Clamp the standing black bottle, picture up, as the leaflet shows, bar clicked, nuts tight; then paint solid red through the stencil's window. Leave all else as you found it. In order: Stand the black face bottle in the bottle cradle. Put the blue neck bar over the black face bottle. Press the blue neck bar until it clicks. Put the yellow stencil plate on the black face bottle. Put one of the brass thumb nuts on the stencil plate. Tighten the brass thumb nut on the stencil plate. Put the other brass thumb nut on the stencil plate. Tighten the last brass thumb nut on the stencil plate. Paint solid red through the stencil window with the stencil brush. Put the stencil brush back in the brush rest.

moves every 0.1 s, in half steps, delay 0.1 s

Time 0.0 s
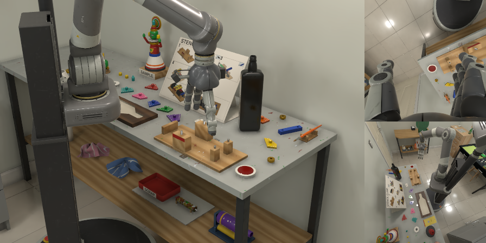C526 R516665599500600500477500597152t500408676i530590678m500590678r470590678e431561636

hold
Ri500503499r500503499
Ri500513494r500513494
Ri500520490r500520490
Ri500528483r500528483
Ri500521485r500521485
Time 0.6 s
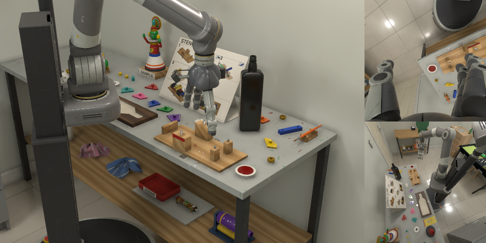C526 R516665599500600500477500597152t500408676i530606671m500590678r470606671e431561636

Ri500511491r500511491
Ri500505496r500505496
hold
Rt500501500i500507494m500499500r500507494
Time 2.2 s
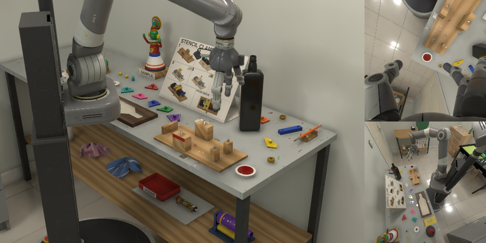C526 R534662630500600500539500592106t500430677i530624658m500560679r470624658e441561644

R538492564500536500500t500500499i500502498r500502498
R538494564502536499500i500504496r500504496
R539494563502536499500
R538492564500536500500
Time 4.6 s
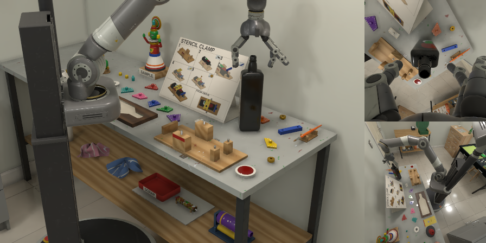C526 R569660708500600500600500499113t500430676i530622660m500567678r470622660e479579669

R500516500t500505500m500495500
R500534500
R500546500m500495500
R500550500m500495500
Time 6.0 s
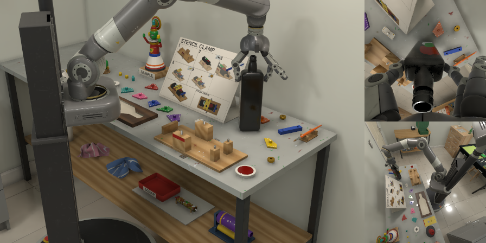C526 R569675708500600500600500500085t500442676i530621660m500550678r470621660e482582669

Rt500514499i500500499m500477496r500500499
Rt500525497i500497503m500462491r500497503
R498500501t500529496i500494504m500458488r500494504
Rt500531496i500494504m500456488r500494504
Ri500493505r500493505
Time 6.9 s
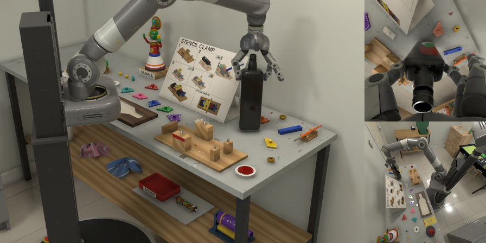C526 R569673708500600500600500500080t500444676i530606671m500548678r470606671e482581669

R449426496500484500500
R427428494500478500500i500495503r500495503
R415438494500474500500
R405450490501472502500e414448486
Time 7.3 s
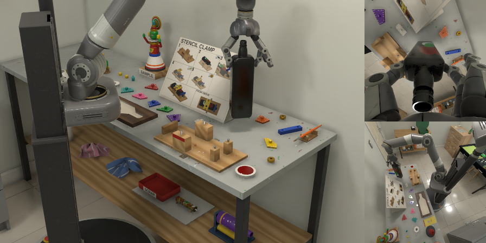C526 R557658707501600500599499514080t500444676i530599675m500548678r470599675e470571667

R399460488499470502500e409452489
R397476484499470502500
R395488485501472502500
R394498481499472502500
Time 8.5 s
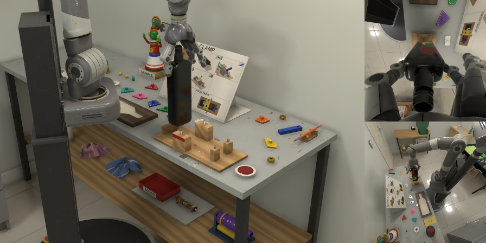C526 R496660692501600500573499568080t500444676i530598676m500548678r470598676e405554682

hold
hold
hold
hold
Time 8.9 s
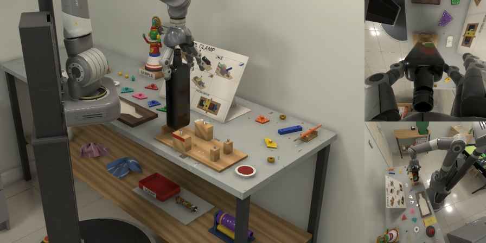C526 R496662691500600500573500569080t500444676i530598676m500548678r470598676e405554681

R501518498
R501538498
R503544497
R505540494
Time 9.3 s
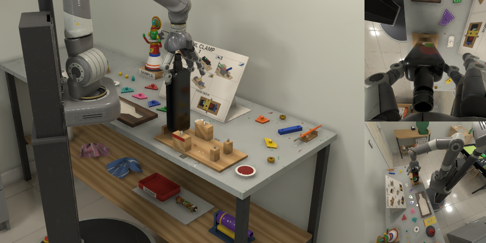C526 R496668690500600500573500569080t500444676i530598676m500548678r470598676e408554680

R517524480
R533506463
R546506451
R556512442
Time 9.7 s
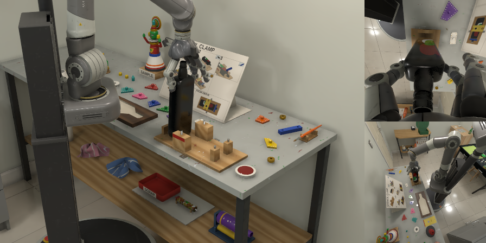C526 R501672685500600500573500569080t500444676i530598676m500548678r470598676e416553676

R557518439
R555526440
R554532442
R553538445
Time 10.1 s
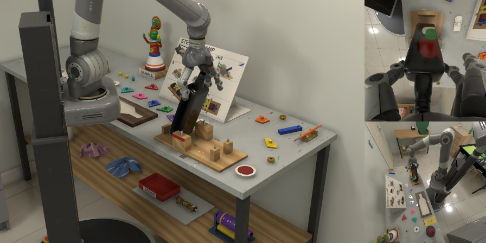C526 R514676672499600500573500569080t500444676i530598676m500548678r470598676e429554668

R549544448e563520450
R546550451
R540560457
R529568471
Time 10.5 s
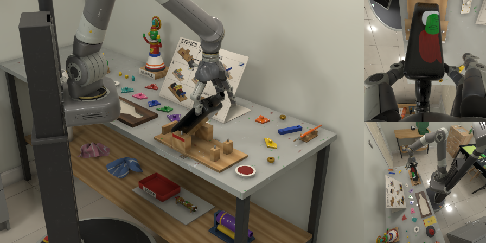C526 R525686660499600501573500569080t500444676i530598676m500548678r470598676e444559657

R511574488
R495576504
R489572512
R487566514
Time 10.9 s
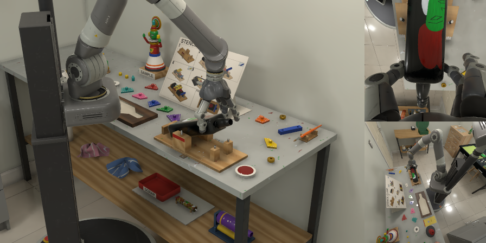C526 R527703658499600501573500569080t500444676i530598676m500548678r470598676e455565651

R492558509
R497552503
R498544501
R499538502
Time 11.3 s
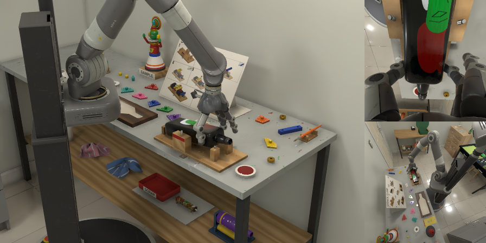C526 R527715658500600500573500569080t500444676i530598676m500548678r470598676e463570649

R497532503
R497528503
R497516503
hold
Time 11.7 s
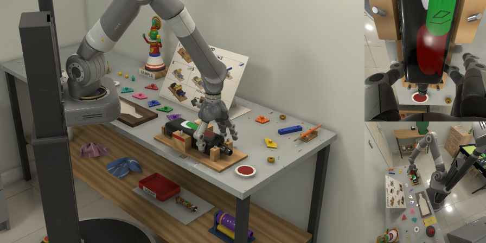C526 R527722658500600500573500569080t500444676i530598676m500548678r470598676e468574648

hold
R497502503t500523498m500466493
Rt500508500m500488499
R497498503t500499500m500501500
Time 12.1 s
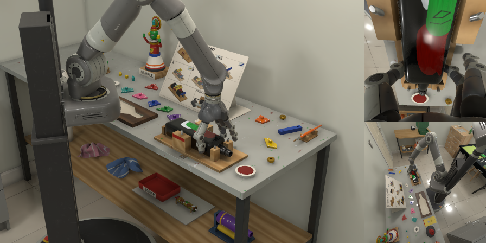C526 R527723658500600500573500569081t500444676i530598676m500548678r470598676e469574648

Rt500498500m500502500
Rt500497500m500503500
Rt500496500m500503500
Rt500488500i500513492m500514500r500513492
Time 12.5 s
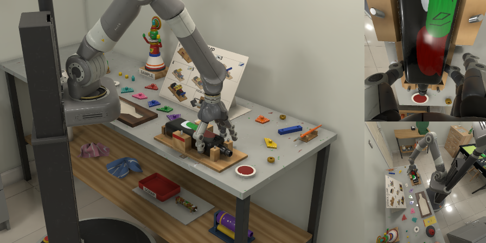C526 R527722659500600500573500569087t500441676i530598676m500552678r470598676e469574648

Rt500480500i500519487m500521500r500519487
Rt500483500i500519487m500519500r500519487
Rt500491500i500515489r500515489
Ri500509493r500509493
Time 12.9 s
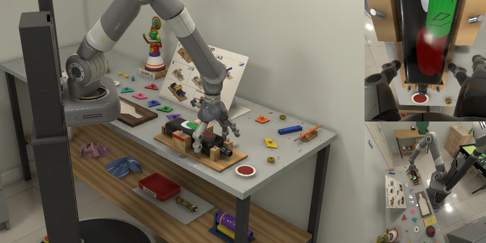C526 R527722659500600500573500569125t500424676i530617663m500572678r470617663e469574648

Ri500505496r500505496
Ri500503498r500503498
hold
hold
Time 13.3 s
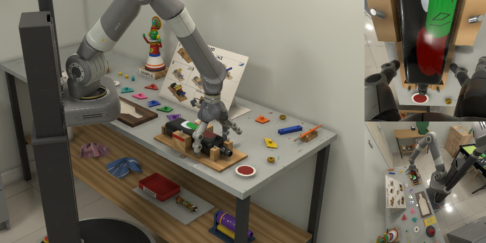C526 R527722659500600500573500569127t500424676i530625657m500574678r470625657e469574648

Ri500501499r500501499
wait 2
R500496500
R500484500
R500468500
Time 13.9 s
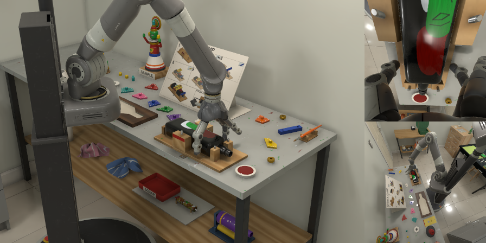C526 R527722659500600500573500569127t500423676i530623659m500574678r470623659e469574648

R500448500500498500500
R500436500
R500430500
R500432500
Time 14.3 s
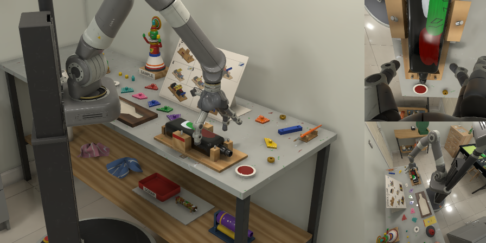C526 R527710658500600500572500569127t500423676i530623659m500574678r470623659e461568650

R500446500
R500464500
R502482499
hold
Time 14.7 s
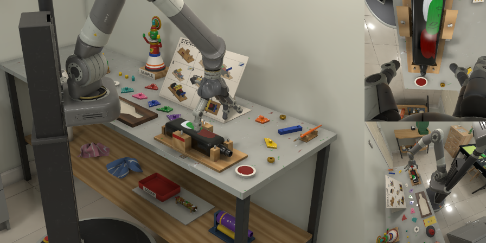C526 R526699659500600500572500569127t500423676i530623659m500574678r470623659e453564652

hold
hold
hold
B500500495
B499500487
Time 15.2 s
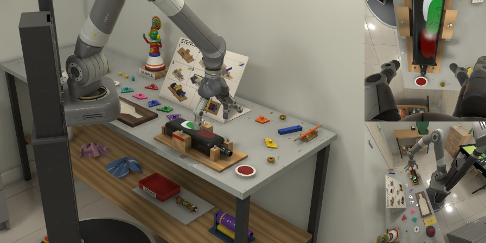C526 R527699658500600500572500569127t500423676i530623659m500574678r470623659e453564652

B498500478
B498500470
R499500498 B498500461
R499500498 B498500454
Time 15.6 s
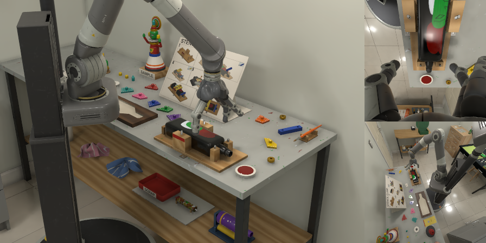C526 R525699650500600500576500565127t500423676i530623659m500574678r470623659e452564649

B497500447
B496500440
R500500500500502500500 B496500434
R499500498 B496500430
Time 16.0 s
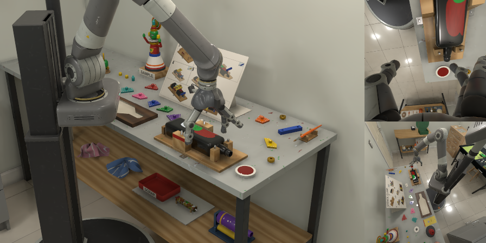C526 R519699630500600500586500552127t500423676i530623659m500574678r470623659e447564640

B495500426
B495500423
B495500420
B495500420
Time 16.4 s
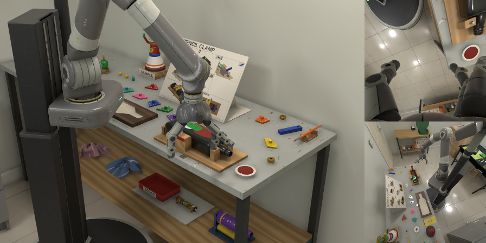C526 R506699603500600500595500530127t500423676i530623659m500574678r470623659e437564630

B495500420
B495500421
B495500423
B495500426
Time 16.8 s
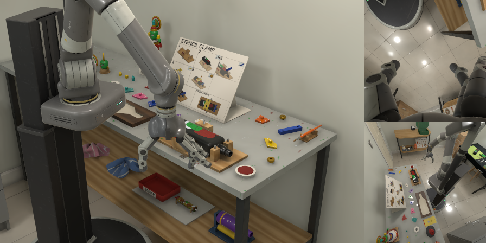C526 R484699579500600500600500506127t500423676i530623659m500574678r470623659e425564621

B496500430
B496500435
B496500441
B497500447
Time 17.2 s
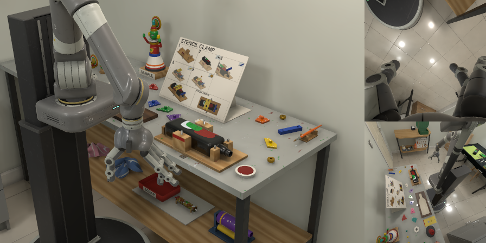C526 R461699562500600500599500484127t500423676i530623659m500574678r470623659e412564616

B497500455
R502500501 B497500463
B498500471
B499500480
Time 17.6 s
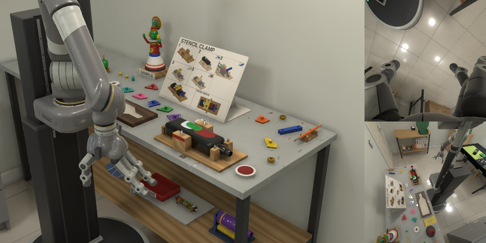C526 R444699554500600500595500470127t500423676i530623659m500574678r470623659e403564615

B499500489
R502500499500498500500 B502500496
B509500500
B521500501
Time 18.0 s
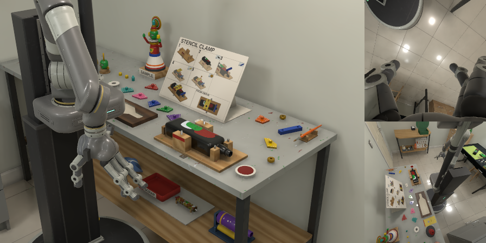C526 R439699552500600500594500467127t500423676i530623659m500574678r470623659e401564614

B533500501
B544500502
B552500502
B558500501
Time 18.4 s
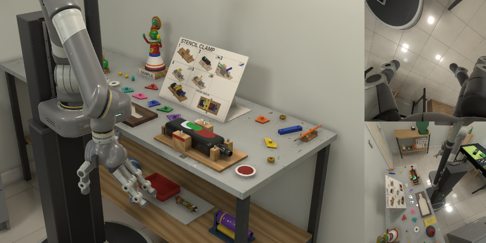C526 R448699541500600500594500467127t500423676i530623659m500574678r470623659e410564604

B562500501
R500500500 B562500501
B561500500
B557500499
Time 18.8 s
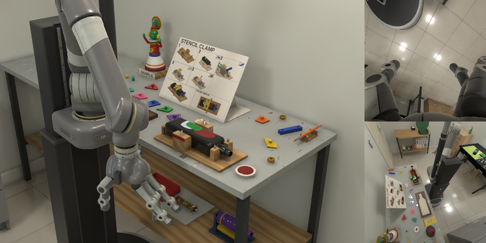C526 R466699521500600500594500467127t500423676i530623659m500574678r470623659e427564583

B550500500
B541500500
B531500500
B519500500
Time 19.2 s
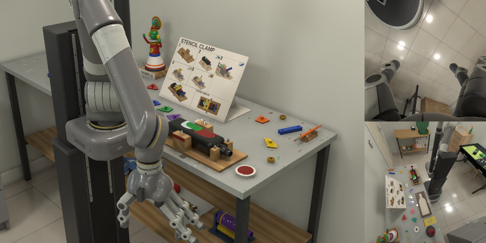C526 R480699503500600500594500467127t500423676i530623659m500574678r470623659e442564566

hold
B501500505
B499500515
B500500527
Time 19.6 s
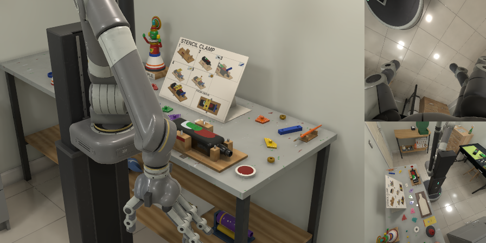C526 R484699500500600500595500468127t500423676i530623659m500574678r470623659e445564563

R502500501 B500500538
R502500501 B500500547
B500500556
B500500564
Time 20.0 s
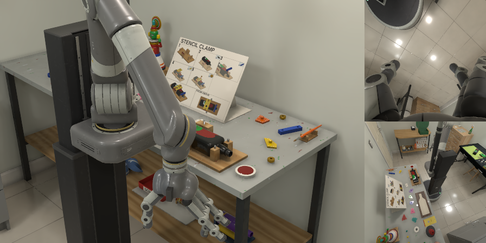C526 R497699507500600500598500478127t500423676i530623659m500574678r470623659e451564564

B500500569
R501498502 B500500573
B500500576
B500500577
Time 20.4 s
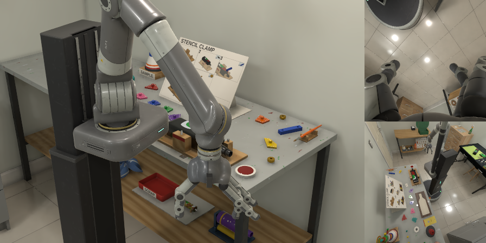C526 R519699523500600500600500499127t500423676i530623659m500574678r470623659e462564569

B500500576
R500500500 B500500575
B500500570
B500500565
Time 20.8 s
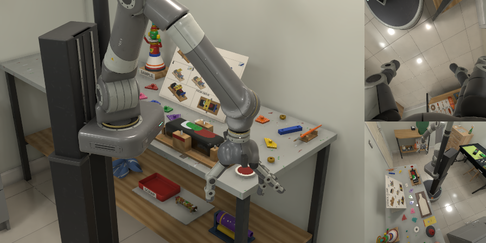C526 R539699545500600500597500523127t500423676i530623659m500574678r470623659e473564577

B500500558
B500500550
R499500498 B500500541
B501500530
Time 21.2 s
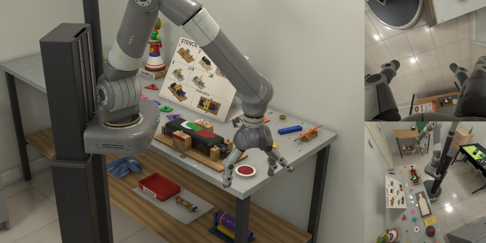C526 R551699566500600500592500540127t500423676i530623659m500574678r470623659e480564585

B501500520
R499500498 B500500509
R498500499
hold
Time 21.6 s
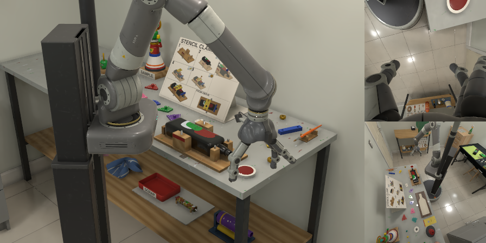C526 R554699574500600500589500546127t500423676i530623659m500574678r470623659e482564588

hold
hold
hold
R505500511500508500500
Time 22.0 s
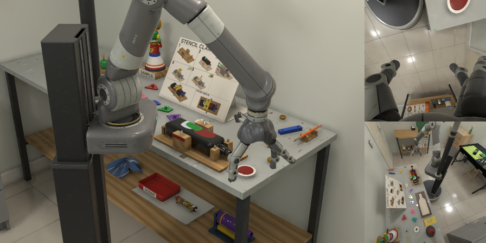C526 R554699573500600500589500546127t500423676i530623659m500574678r470623659e482564588

R511502524500518500500
R515504537500526500500
R519504544500532500500
R521504550500534500500
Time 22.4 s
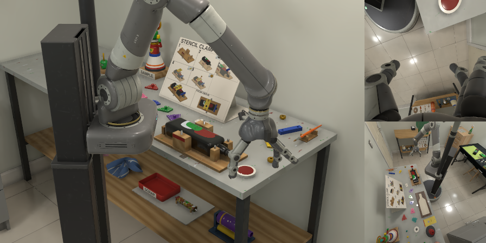C526 R556699578500600500594500534127t500423676i530623659m500574678r470623659e484564590

R522504552500536500500
R522504552500538500500
R523506551500536500500
R523506551500536500500
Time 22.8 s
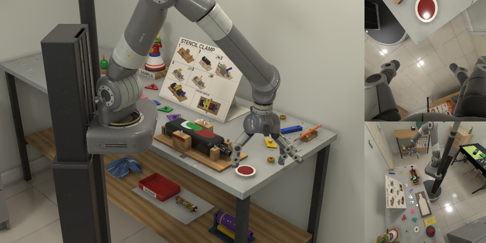C526 R561700589500600500600500506127t500423676i530623659m500574678r470623659e488564595

R521504550500536500500
R521504550499536498500
R523504551499536498500
R523504551500536500500
